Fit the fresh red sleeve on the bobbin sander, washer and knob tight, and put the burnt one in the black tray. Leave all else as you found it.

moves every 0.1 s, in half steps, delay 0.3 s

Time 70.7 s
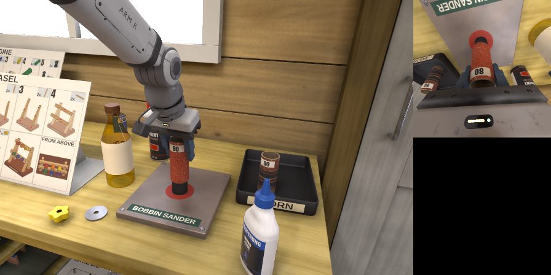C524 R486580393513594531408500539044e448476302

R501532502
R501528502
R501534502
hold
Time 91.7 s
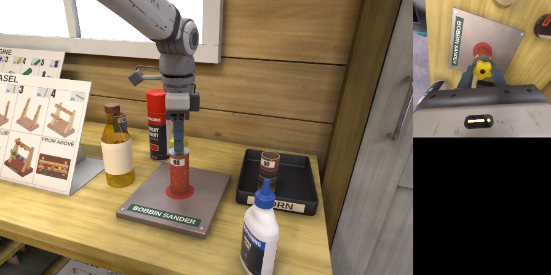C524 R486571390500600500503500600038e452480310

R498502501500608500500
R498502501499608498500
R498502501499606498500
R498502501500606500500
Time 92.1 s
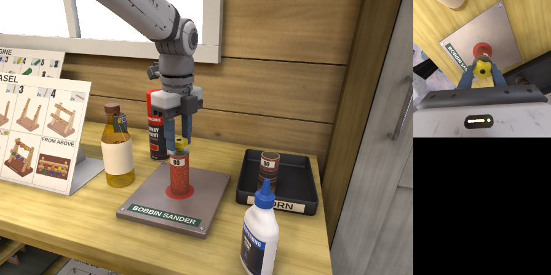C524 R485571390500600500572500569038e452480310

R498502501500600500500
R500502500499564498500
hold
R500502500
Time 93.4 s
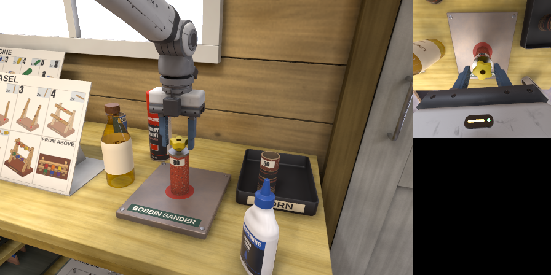C524 R485571391500600500598500478051e452480310

R502498499500392500500
R502500499500392500500
R500500500500390500500
R500500500500390500500
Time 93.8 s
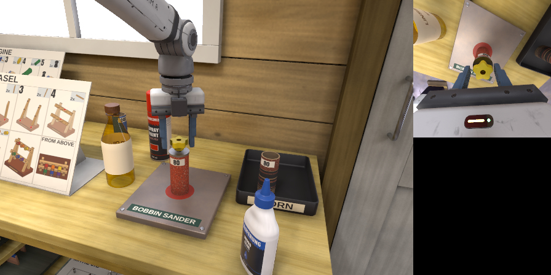C524 R485571391500600500595500530051e452480310

R500498500500390500500
R502498499500390500500
R502498499498392501500
R500500500498392501500
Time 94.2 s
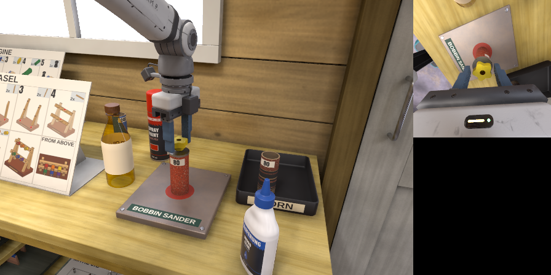C524 R485571391500600500544500590051e452480310

R500500500500390500500
R499500498500390500500
R500498500500390500500
R500500500500392500500
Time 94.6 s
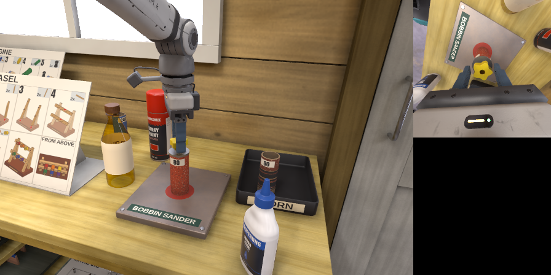C524 R485571391500600500466500594051e452480310

R500500500500392500500
R502500499500390500500
R502498499500390500500
R500500500500390500500
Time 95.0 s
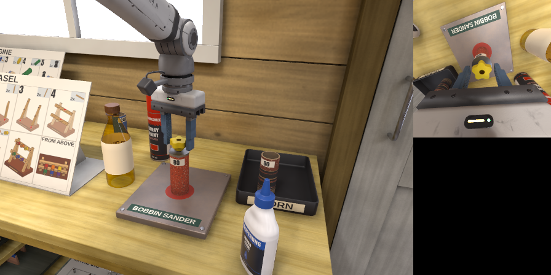C524 R485571391500600500408500540051e452480310

R500498500500390500500
R500498500499392498500
R500500500499392498500
R500500500498390501500
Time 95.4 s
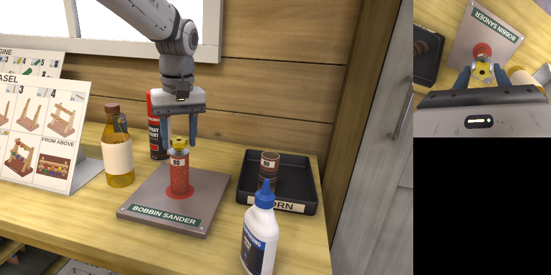C524 R485571391500600501408500461051e452480310

R502500499498390501500
R502500499500392500500
R499498498500392500500
R499498498500390500500
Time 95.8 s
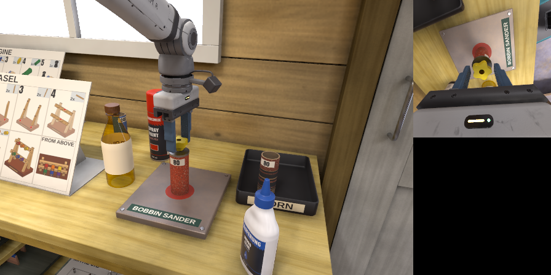C524 R485571391500600500465500406051e452480310

R500500500500398500500
R500500500500436500500
R500500500500476500500
hold
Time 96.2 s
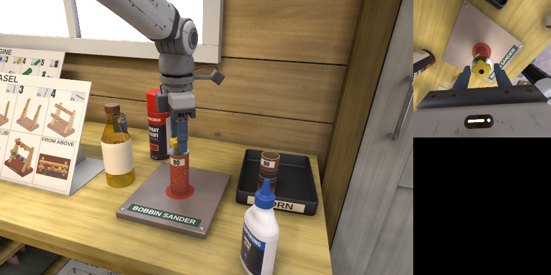C524 R486571390500600500543500410051e452480310

hold
R500498500500500500460
R500498500500500500460
R500500500500500500460
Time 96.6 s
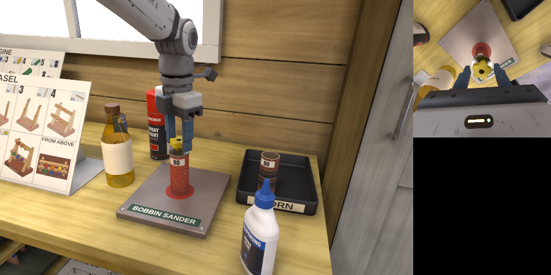C524 R486571390500600500567500426051e452480310

R500500500500500500460
R500500500500500500490
R500500500500500500490
R500500500500508500490
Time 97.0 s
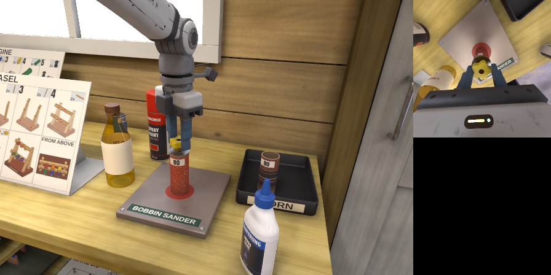C524 R486571390500600500567500426038e452480310

R500500500500546500500
R500500500500586500500
R500500500500604500500
R498500501500608500500
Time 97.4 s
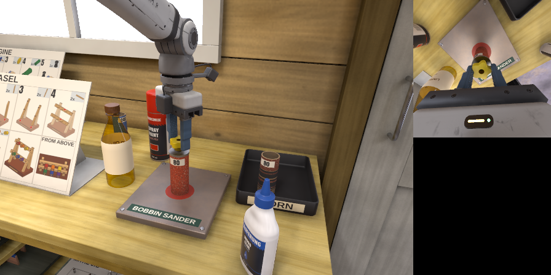C524 R486571390500600500563500422037e452480310

R498500501502610499500
R498500501502610499500
R498500501502610499500
R498500501502610499500
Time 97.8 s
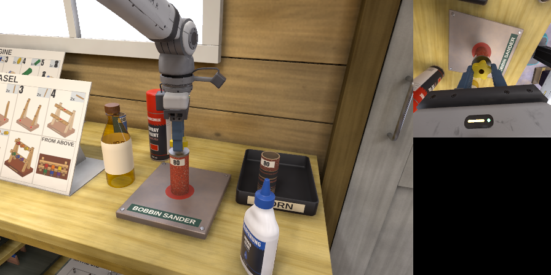C524 R485571390500600500491500400037e452480310

R498500501502610499500
R500500500502608499500
R501500502500608497500
R501500502500610497500
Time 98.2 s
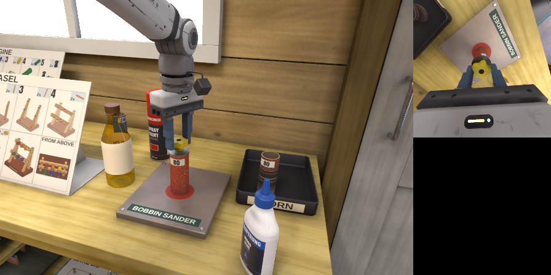C524 R485571391500600500422500438037e452480310

R501500502500610497500
R501500502500610497500
R501500502500610497500
R501500502499610498500
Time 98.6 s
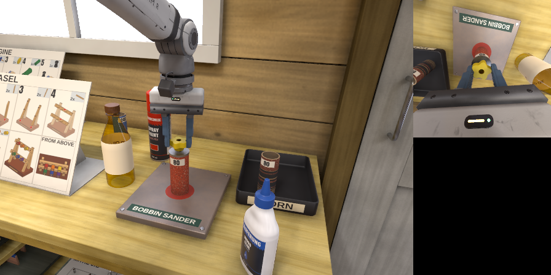C524 R485571391499600500401499513037e452480310

R501500502499608498500
R501500502499608498500
R502500499499610498500
R502500499499610498500
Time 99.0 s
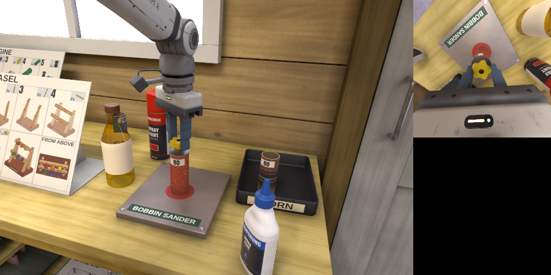C524 R485571391499600500441499581037e452480310

R502500499499610498500
R502500499499610498500
R502500499499610498500
R502500499499610498500
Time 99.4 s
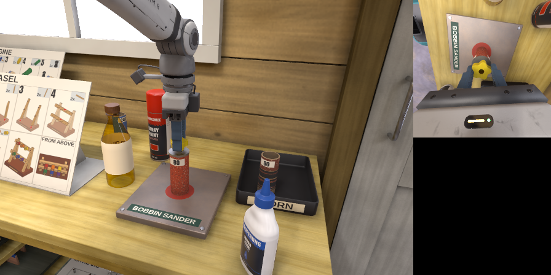C524 R486571391500600501518499598037e452480310

R502500499499610498500
R502500499500608500500
R500500500500608500500
R500500500500602500500
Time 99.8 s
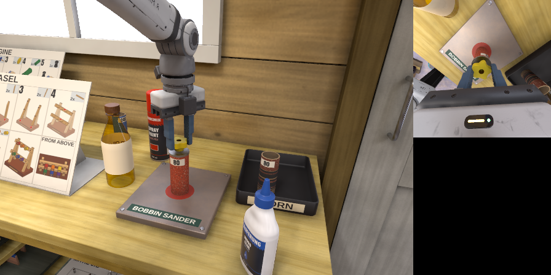C524 R486571391500600501584500555037e452480310

R500500500500566500500
R500500500
R500500500500504500500
hold
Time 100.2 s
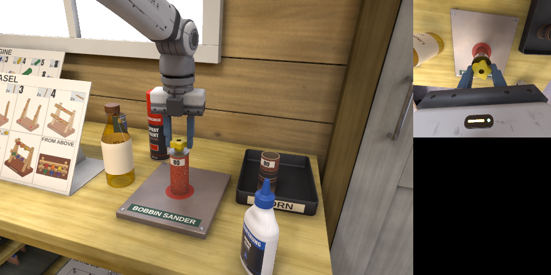C524 R486571391500600500599500483037e452480310

R500500500500500500513
hold
hold
hold
R500500500500492500500
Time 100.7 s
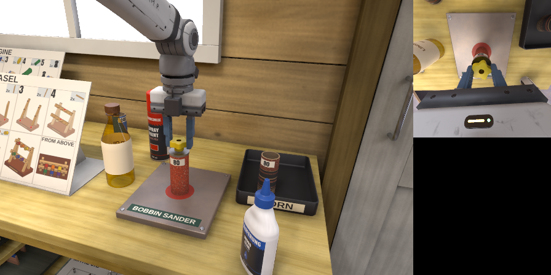C524 R486571391500600500598500479037e452480310

R500500500500456500500
R500500500500416500500
R500500500498394501500
R500498500498390501500
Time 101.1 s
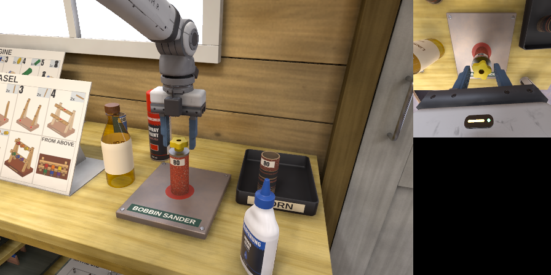C524 R486571391500600500598500481050e452480310

R500500500500390500500
R499500498500392500500
R499500498500392500500
R498500501500390500500
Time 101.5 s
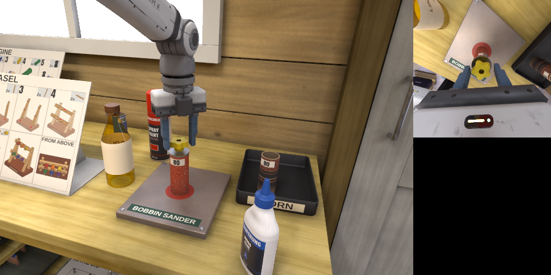C524 R486571391500600500587500549050e452480310

R500500500500390500500
R500498500498390501500
R500498500498392501500
R500500500500392500500
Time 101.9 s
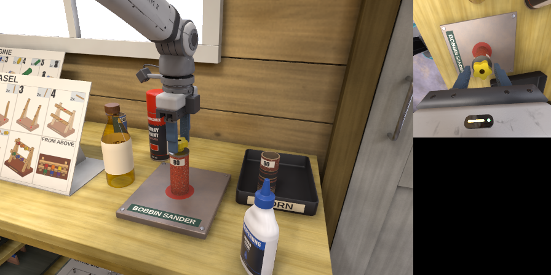C524 R486571391500600500525500597050e452480310

R500500500500390500500
R500500500500390500500
R500500500500392500500
R500500500500392500500
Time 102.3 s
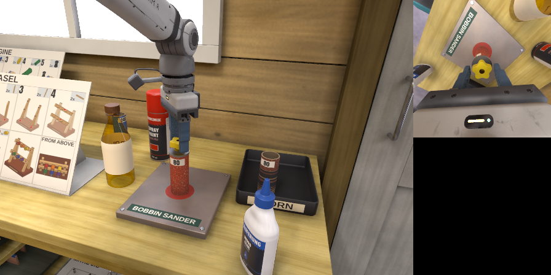C524 R486571391500600500448500585050e452480310

R500498500500390500500
R498500501498390501500
R498500501498390501500
R500500500500390500500
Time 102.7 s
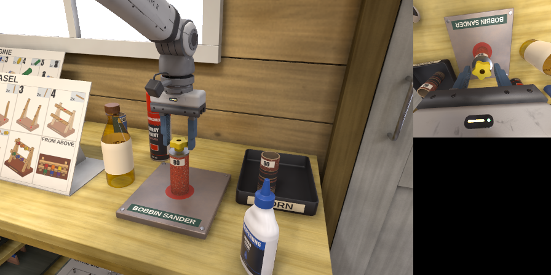C524 R486571391500600500402500521050e452480310

R499500498500392500500
R499498498500392500500
R500500500500390500500
R500500500500390500500
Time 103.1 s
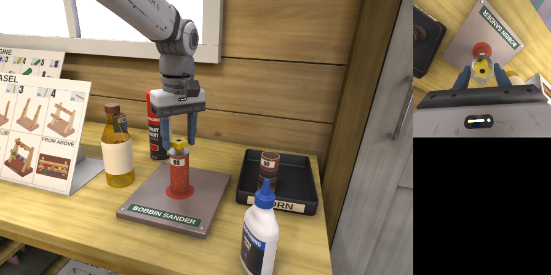C524 R485571391500600500418500443050e452480310

R500500500500392500500
R500498500500392500500
R500500500500390500500
R500500500500398500500
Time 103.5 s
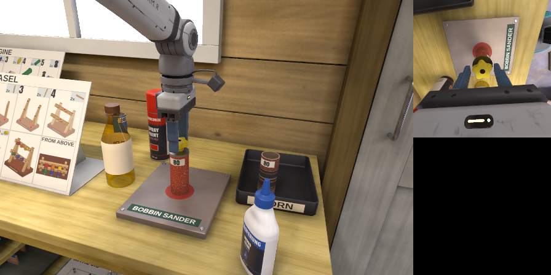C524 R485571391500600500484500401050e452480310

R500500500500436500500
R500498500500476500500
hold
hold
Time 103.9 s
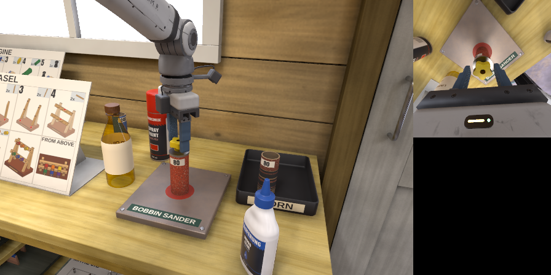C524 R485571391500600500558500419050e452480310

R500500500500500500460
R500500500500500500460
R500500500500500500460
R500500500500500500460
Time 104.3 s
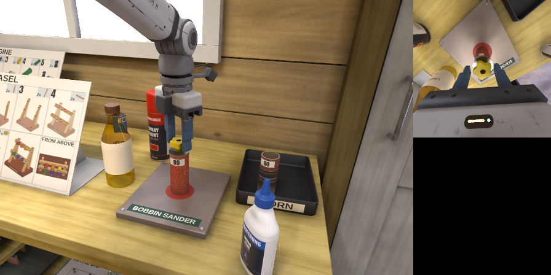C524 R485571391500600500567500426050e452480310

R500500500500500500490
R500500500500500500490
R500500500500508500490
R500500500500546500500
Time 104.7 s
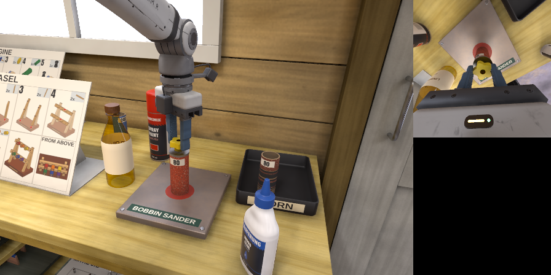C524 R485571391500600500567500426037e452480310

R500500500500586500500
R500500500500604500500
R500500500500608500500
R500500500500610500500
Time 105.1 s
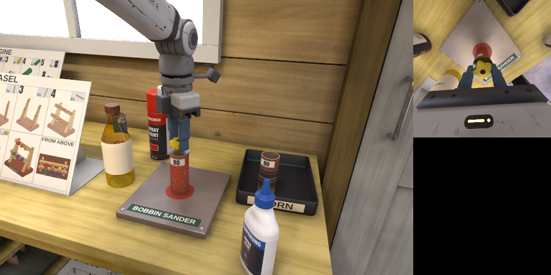C524 R485571391500600500548500413037e452480310

R500500500502610499500
R500500500502610499500
R500500500500610500500
R500500500502608499500
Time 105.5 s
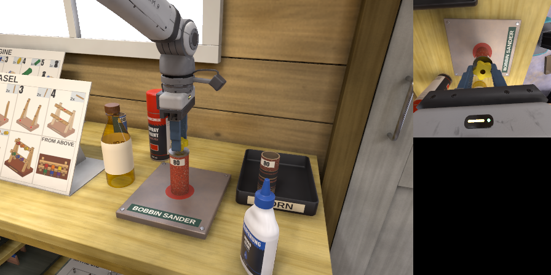C524 R486571391500600500471500404037e452481311

R500500500500608497500
R499500498499610498500
R499500498500610497500
R499500498500610497500
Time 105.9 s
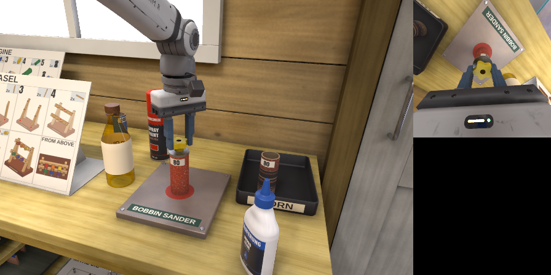C524 R486571391500600500411500454037e452480310

R499500498499610498500
R499500498499610498500
R499500498499608498500
R499500498499608498500
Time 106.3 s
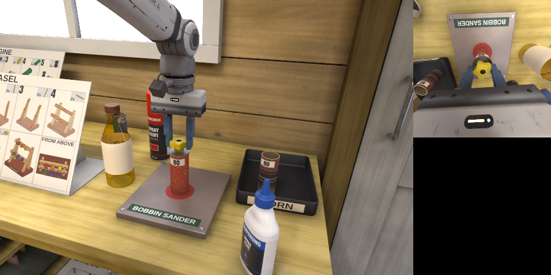C524 R486571391499600500406499533037e452480310

R499500498499610498500
R499500498499610498500
R499500498499610498500
R500500500499610498500
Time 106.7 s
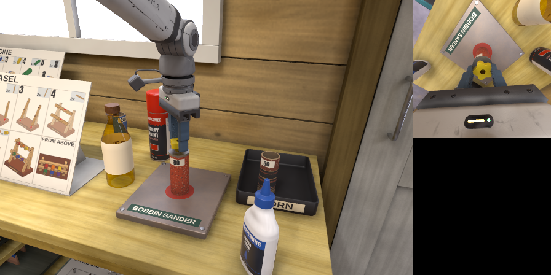C524 R485571390499600501459499591037e452480310

R500500500499610498500
R498500501499608498500
R498500501499608498500
R500500500500610500500
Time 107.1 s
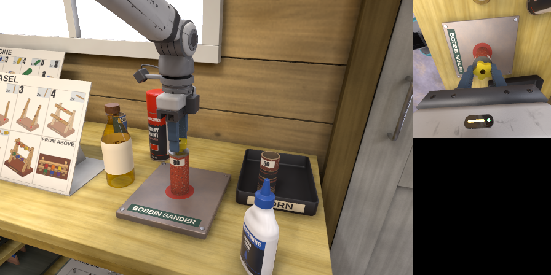C524 R485571391500600501538499593037e452480310

R500500500500610500500
R500500500500610500500
R500500500500602500500
R500500500500564500500
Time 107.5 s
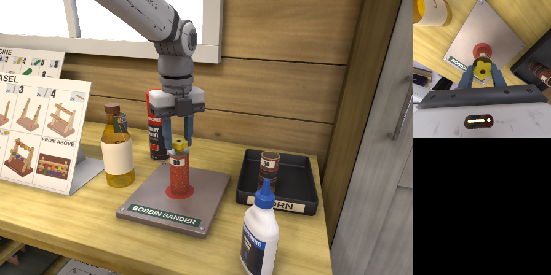C524 R485571391500600501593500537037e452480310

R500500500500524500500
hold
hold
R499500498500500500513
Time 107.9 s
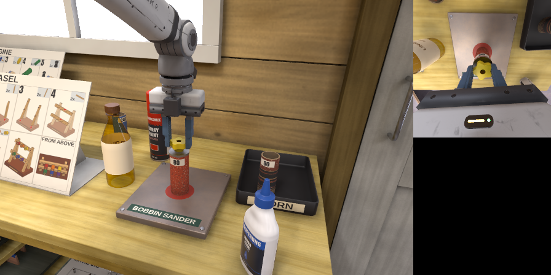C524 R485571391500600500598500480037e452480310

hold
hold
hold
R501500502500492500500
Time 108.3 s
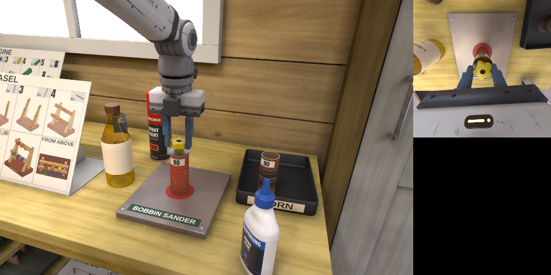C524 R485572391500600500598500479042e452480310

R500500500500454500500
R500500500498416501500
R500498500498396501500
R500500500500392500500
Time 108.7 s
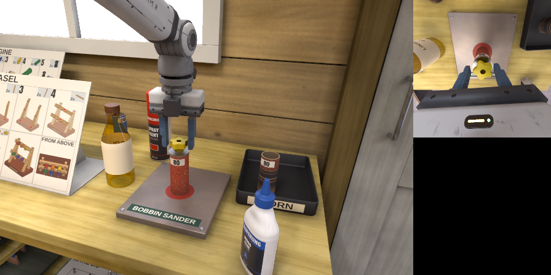C524 R485572391500600500599500485050e452480310

R500500497500390500500
R500500497500390500500
R502500499500390500500
R501500502500392500500
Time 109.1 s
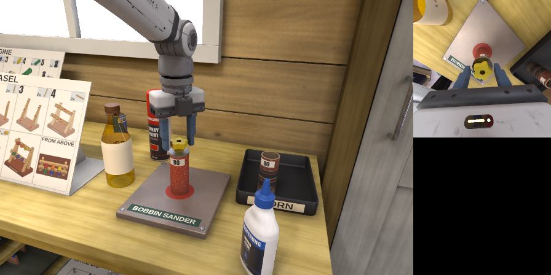C524 R485572391500600500582500557050e452480310

R500498500498392501500
R500498500498390501500
R500500500500390500500
R502500499500392500500
